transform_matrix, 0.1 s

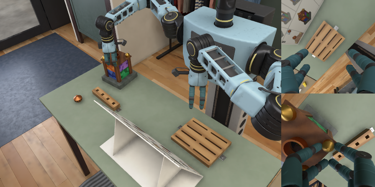R 275 -489 165, 2 -1 -100, 64 77 0, 22, tips 18 -19 131, 19 19 131, -19 8 127, -19 -7 127. L 252 51 251, 0 0 -100, -78 -63 0, 79, tips 19 48 131, 19 -48 131, -19 -48 131, -19 48 131. Base. Camera 802 453 895, -44 -60 -67, -75 65 -10
right matrix: -0.766 0.643 0.016 0.275 0.643 0.766 -0.010 -0.489 -0.018 0.002 -1.000 0.165; gripper: 0.022; thumb: 0.018 -0.019 0.131; index: 0.019 0.019 0.131; middle: -0.019 0.008 0.127; ring: -0.019 -0.007 0.127
left matrix: 0.626 -0.780 -0.004 0.252 -0.780 -0.626 0.003 0.051 -0.005 0.001 -1.000 0.251; gripper: 0.079; thumb: 0.019 0.048 0.131; index: 0.019 -0.048 0.131; middle: -0.019 -0.048 0.131; ring: -0.019 0.048 0.131
base: 0.000 0.000 0.000

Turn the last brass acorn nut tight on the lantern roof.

right matrix: -1.000 0.009 0.017 0.279 0.009 1.000 0.003 -0.477 -0.017 0.003 -1.000 0.166; gripper: 0.026; thumb: 0.018 -0.020 0.131; index: 0.019 0.020 0.131; middle: -0.019 0.010 0.127; ring: -0.019 -0.008 0.126
left gripper: 0.080; middle: -0.019 -0.049 0.131; ring: -0.019 0.049 0.131
